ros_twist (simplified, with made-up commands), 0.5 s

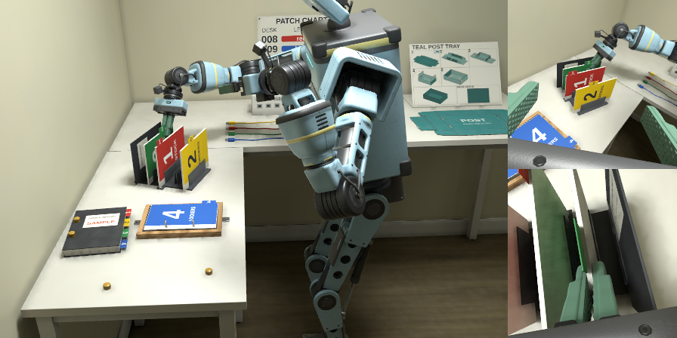R 603 -150 990, 20 55 -81, 94 -34 0, 5. L 322 286 1284, 54 -78 -32, -83 -55 -5, 110. Base. Camera 317 1637 1692, -1 -90 -43, -100 3 -2

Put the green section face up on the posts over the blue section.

right_twist: {linear: {x: 0.002, y: 0.004, z: 0.139}, angular: {x: 0.03, y: 0.00, z: -0.02}}
right_gripper: {position: 0.000}
left_twist: {linear: {x: 0.000, y: 0.000, z: 0.000}, angular: {x: 0.00, y: 0.00, z: 0.00}}
left_gripper: {position: 0.110}
cmd_vel: {linear: {x: 0.000, y: 0.000}, angular: {z: 0.000}}
